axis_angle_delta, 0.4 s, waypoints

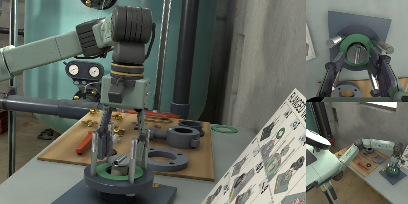R 707 -304 111, -1 -1 -100, -100 7 1, 58. Base. Camera 836 -1078 376, -9 97 -20, 99 11 8

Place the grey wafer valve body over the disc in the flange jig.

position: 0.8 3.1 7.8; rotation: 0.06 -0.05 1.00 6.9
